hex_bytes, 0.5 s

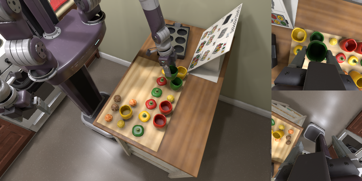R -417 530 216, 0 100 -1, -97 0 -26, 94. L 152 682 518, 31 94 -15, -43 0 -90, 64. Base. Camera 846, -5 86 50, 100 6 0

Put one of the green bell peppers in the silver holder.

7FA7FB7FD80080080000076B1F67D59637F345559E800800800
